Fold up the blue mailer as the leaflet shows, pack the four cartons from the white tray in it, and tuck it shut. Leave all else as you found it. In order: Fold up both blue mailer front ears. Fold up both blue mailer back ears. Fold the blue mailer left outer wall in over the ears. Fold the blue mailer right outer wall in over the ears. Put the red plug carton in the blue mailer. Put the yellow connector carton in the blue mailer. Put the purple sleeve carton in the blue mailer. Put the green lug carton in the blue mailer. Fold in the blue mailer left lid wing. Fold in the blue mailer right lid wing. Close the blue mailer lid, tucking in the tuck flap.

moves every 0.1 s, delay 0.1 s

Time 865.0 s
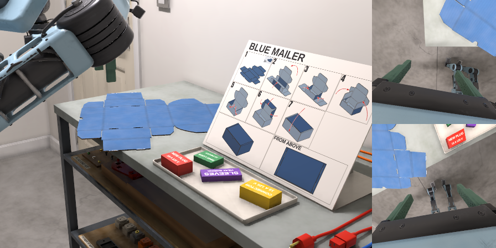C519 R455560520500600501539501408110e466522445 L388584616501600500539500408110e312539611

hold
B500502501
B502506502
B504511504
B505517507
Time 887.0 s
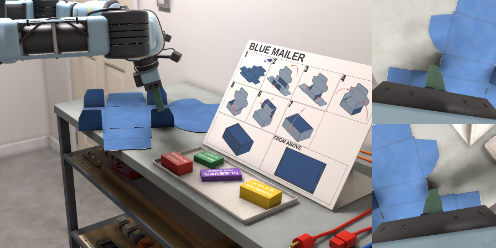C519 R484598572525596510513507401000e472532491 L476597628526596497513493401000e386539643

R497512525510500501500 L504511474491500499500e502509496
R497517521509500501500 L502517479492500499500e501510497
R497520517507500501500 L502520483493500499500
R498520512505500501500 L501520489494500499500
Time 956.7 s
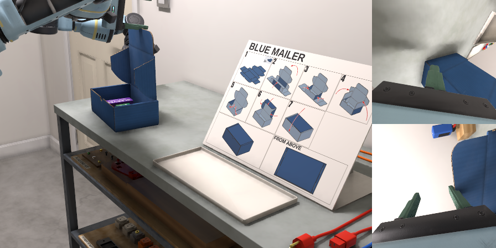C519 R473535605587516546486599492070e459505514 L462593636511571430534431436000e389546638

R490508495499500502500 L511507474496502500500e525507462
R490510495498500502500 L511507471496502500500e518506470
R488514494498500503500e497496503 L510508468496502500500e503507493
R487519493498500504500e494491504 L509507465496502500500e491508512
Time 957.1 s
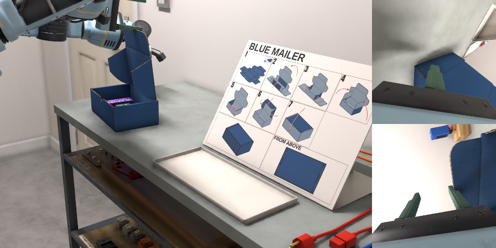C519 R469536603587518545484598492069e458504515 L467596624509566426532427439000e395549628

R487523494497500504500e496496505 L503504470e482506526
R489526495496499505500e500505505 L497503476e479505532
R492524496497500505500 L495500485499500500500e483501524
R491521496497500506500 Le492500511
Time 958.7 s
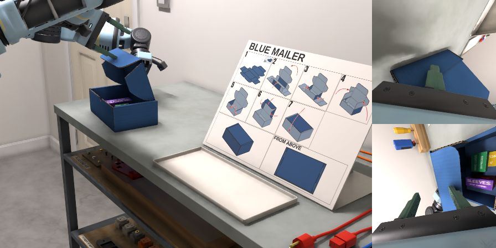C519 R454559595572559537448580472071e461510515 L467598611507564423531426441000e388551639

R494531497493499515493
R494531497493499514500
R495531497494500512486e503514501
R494531497495500509500
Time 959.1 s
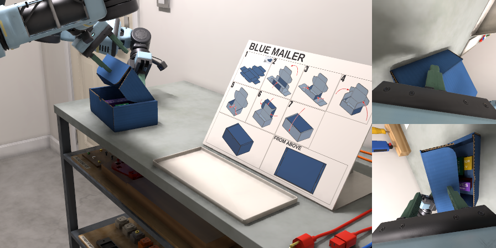C519 R451571594557576530433565464058e463517514 L467598611507564423531426441000e388551639

R493529497496500506500
R495520497
R497512498499500501497
R499507499
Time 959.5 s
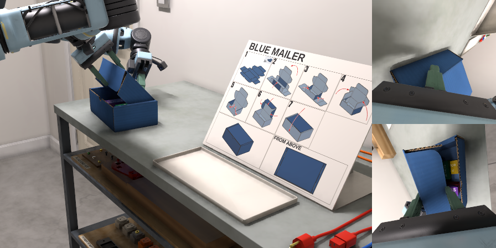C519 R449581592552581527428558461052e463521516 L467598611507564423531426441000e388551639

hold
hold
hold
R500509500498500504500
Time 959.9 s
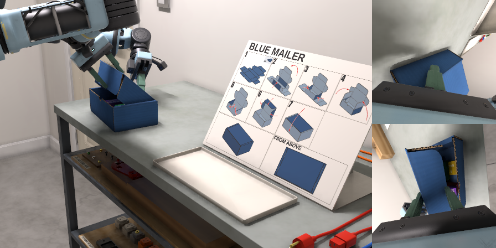C519 R448581592551581527428558461053e463521516 L467598611507564423531426441000e388551639

R499516499496500508500
R499518498495501509500
R498516498495501509507
R493512496495500510500
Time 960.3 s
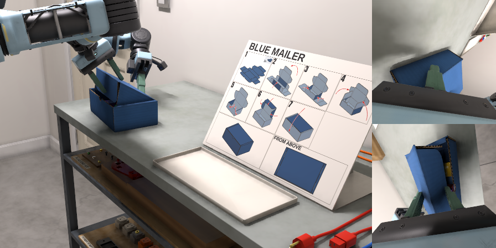C519 R447587591542588521422547458053e464525515 L467598611507564423531426441000e388551639

R489508494495500510516
R489509494495500511500
R490513495494500511500 L500500500
R493517496495500509500
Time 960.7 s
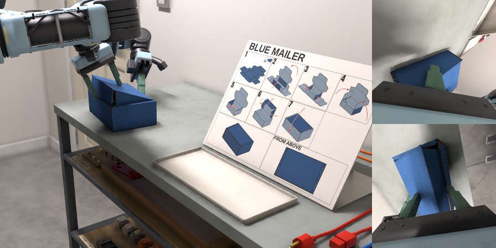C519 R443591589528595514416532455069e465529515 L467598611507564423531426441000e388551639

R496517498497500507500
R498513499498500504500
R499508499
R499504500499500501500
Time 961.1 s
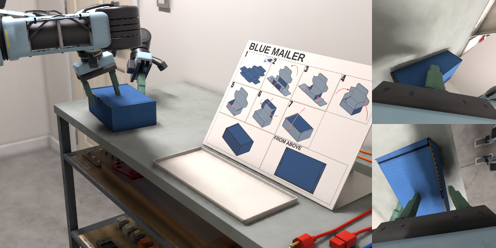C519 R442597589523597511415525455069e465532515 L467598611507564423531426441000e388551639

hold
hold
R496485498 L501490515501499500500
R492468496 L502480531503499500520
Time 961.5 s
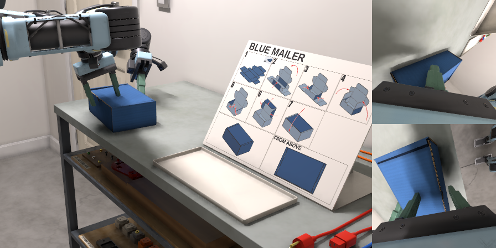C519 R441595588522597511414524454069e465531515 L467597613507564424532426441000e388550639

R491458496 L497474537505498500500
R491459495 L490476534507497500535
R491459495e497474497 L485476536509496500500
R491461496 L482475535510496500524
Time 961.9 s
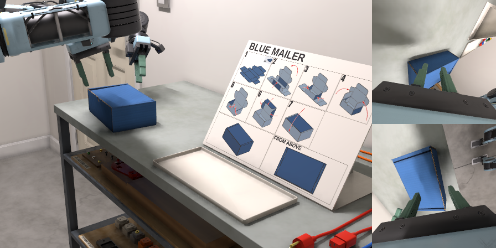C519 R438576586522597511414524454069e464521514 L463586629511572431534432435038e383542646

R494472497 L481475534510496500500
R497485498 L482478532510496501508
R499493499 L488483524507498501500e486483512
L494490513504499500500e493488506
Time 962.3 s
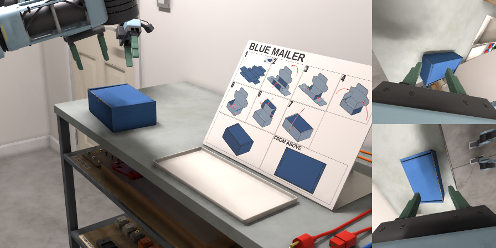C519 R436568585522597511414524454069e463516513 L456576642514580442538442428059e374534654

L498497505
hold
L499502500
hold
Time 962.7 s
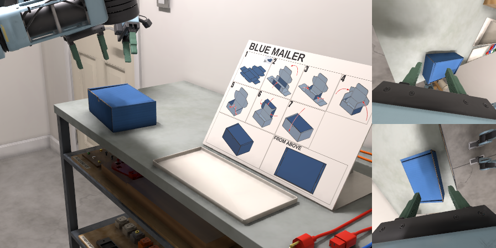C519 R436568585522597511414524454069e463516513 L455575643514581443538443428059e373533655

hold
hold
hold
hold
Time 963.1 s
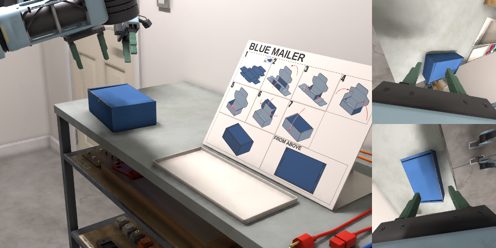C519 R436568585522597511414524454069e463516513 L455575643514581443538443428059e373533655

hold
hold
hold
hold
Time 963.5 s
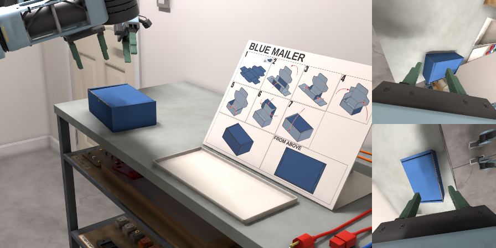C519 R436568585522597511414524454069e463516513 L455575643514581443538443428059e373533655

done
